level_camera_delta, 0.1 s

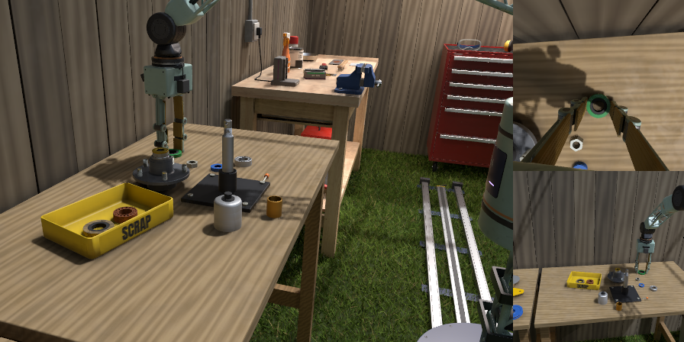R -241 435 1304, 0 100 0, 48 0 88, 57. Base. Camera 460, 1 36 93, 100 -3 0

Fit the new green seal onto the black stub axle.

R501485498500500500491 B500500500
